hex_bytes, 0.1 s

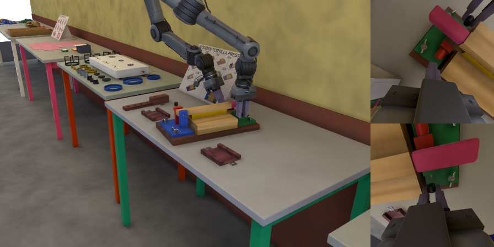R 242 512 1350, -1 100 0, 91 1 40, 19. L 174 511 1506, 40 86 -31, -61 0 -79, 0. Base. Camera 1407, 0 38 92, 100 0 0

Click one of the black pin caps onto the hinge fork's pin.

7FA801837800800800FF17E580282E7F97FF80DFFF800800800
